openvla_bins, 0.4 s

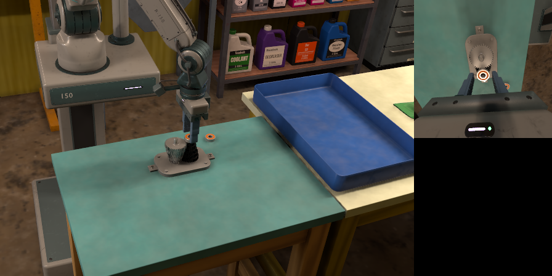R -44 -14 1354, -6 81 59, -38 -56 73, 41. Base. Camera 1676, 7 -81 -58

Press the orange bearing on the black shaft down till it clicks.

128 130 130 128 128 128 95 128 128 128
